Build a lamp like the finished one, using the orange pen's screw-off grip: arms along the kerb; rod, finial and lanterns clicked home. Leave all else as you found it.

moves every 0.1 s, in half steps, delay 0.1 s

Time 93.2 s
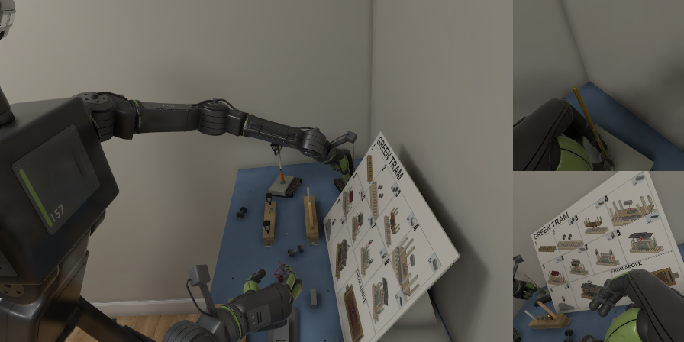C530 R487623373510535593599499490030t515524624i524569625m506569626r490540566l479539559e405601278 L552647488538592488461504408004t516470624i516446625m506455563r490457556l478458551e452583489

L497500501t500504500i500496500
L498496499t499507499i499487500m500500502r500501502l500501501
L501486498t499507499m500503504r501503503l501503503
L501466498t499506499m500501505r500502506l500501504
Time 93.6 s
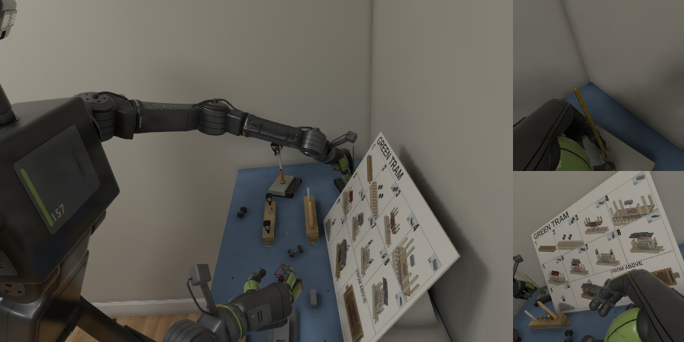C530 R488624373510536593599499490030t515524624i524569625m506569626r490540566l479539559e405601278 L552647488537592488461504408013t516475624i516438625m506455564r490458557l478459551e452582489

L498444499t499499500m500502505r500501504l500501503e502472514
L498430499t500496501m500500506l500499504
L498426499m500500505r500500502l501501504
L499438497502500505500m500499504r500500502l501501504
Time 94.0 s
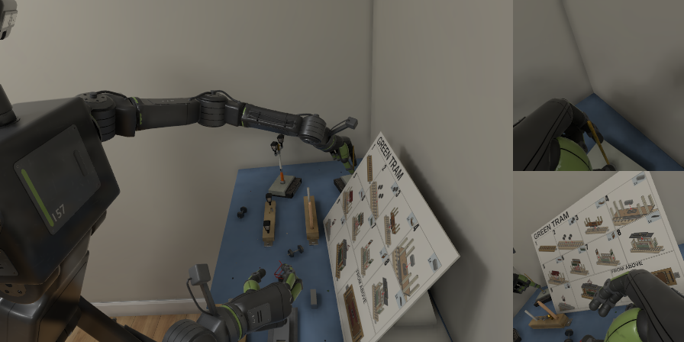C530 R487623373510536593599499490030t515524624i524569625m506569626r490540566l479539559e405601278 L553635488538592488461504408016t515476624i515433625m507457571r490460562l478460556e452577492

L499452497504498509500m500500502r500500502
L502452496507498517500t500499500m500500502r500500502
L504444497511500523500r500500502
L503442495510500525500r500500502
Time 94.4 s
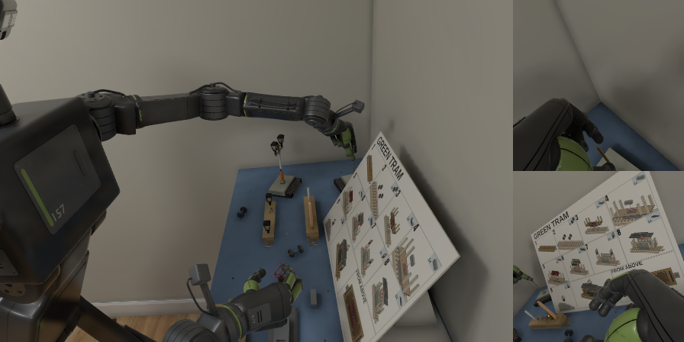C530 R488624373510536593599499490030t515524624i524569625m506569626r490540566l479539559e405601278 L553622488526596494461505408014t515474625i515433625m507457574r490460565l479461559e456571489

L500446496510498525500
L499456497509498518500
L499470497505500512500
L498484499
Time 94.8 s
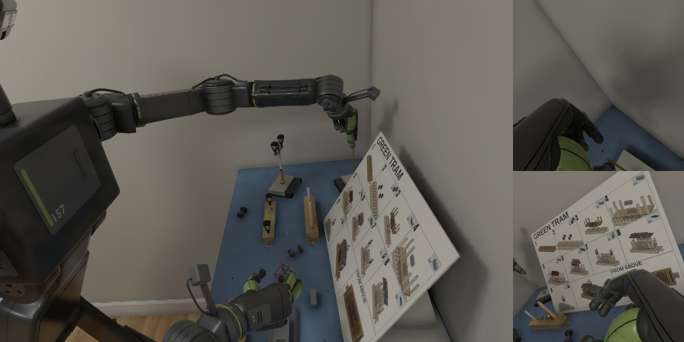C530 R488623373510535593599499490030t515524624i524569625m506569626r490540566l479539559e405601278 L553614488513599499462504408014t515474625i515433625m507457574r490460566l479461559e460566482

hold
hold
L498492499502504501500
L500486496504512504500
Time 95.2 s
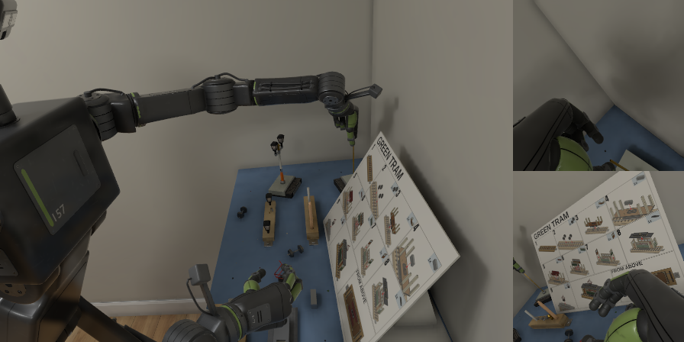C530 R487623373510535593599499490030t515524624i524569625m506569626r490540566l479539559e405601278 L553613488511599500461504408014t515474625i515433625m507457574r490460566l479461559e461565481

L501482489508520506500
L503482481512524508500
L504490478513528511500e506488487
L506500474512532513500
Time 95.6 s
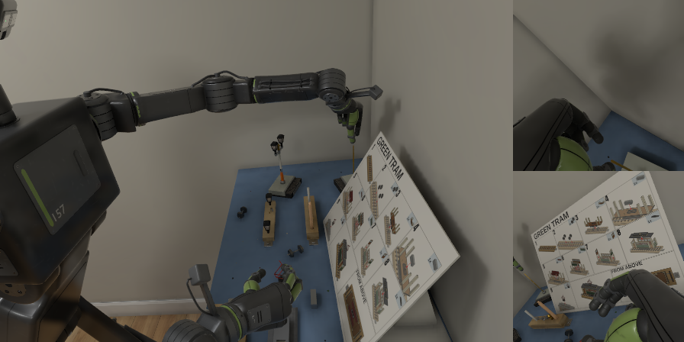C530 R487623373510536593599499490030t515524624i524569625m506569626r490540566l479539559e405601278 L554610486506600506447508416014t515474625i515433625m507457574r490460566l479461559e462564480

L503506477514532512500
L500510478514532512500
L500512482513534513500
L497512483512534513500
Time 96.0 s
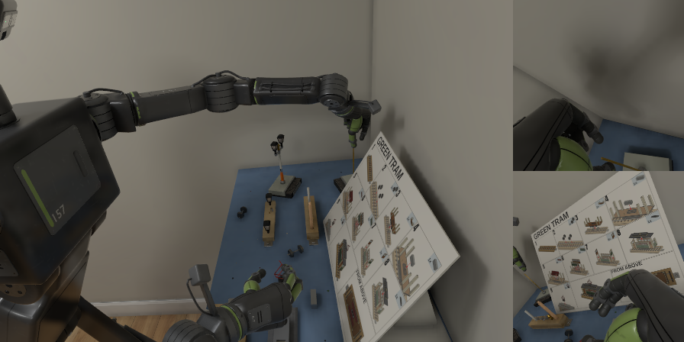C530 R488623373510535593599499490030t515524624i524569625m506569626r490540566l479539559e405601278 L555612481499599516427510433014t515474625i515433625m507457574r490460566l479461559e462563479

L495512484513532511500
L495512488514532512500
L494512490514532512500
L491514491513532511500
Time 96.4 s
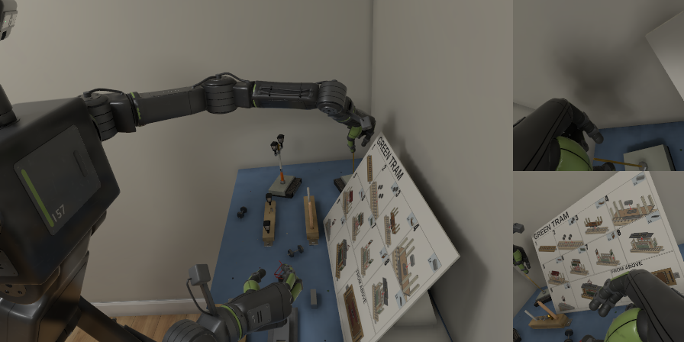C530 R487623373510535593599499490030t515524624i524569625m506569626r490540566l479539559e405601278 L554615478495596527411508455014t515474625i515433625m507457574r490460566l479461559e462564480

L489514490512532513500
L488514492513532513500
L489512495513532511500
L489512495513532511500e492496512
